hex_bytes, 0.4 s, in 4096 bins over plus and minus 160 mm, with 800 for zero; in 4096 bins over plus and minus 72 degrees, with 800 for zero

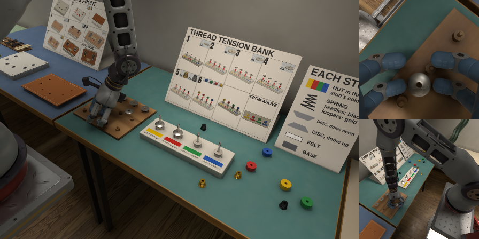R -264 555 692, -50 86 -6, -13 0 99, 26, tips 18 -21 131, 18 21 131, -18 25 131, -18 -25 131. Base. Camera 575, 4 62 79, 100 -6 0

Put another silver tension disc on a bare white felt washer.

800800800800800800E0D8008278018007B88008007CF80080083B7F6800800800
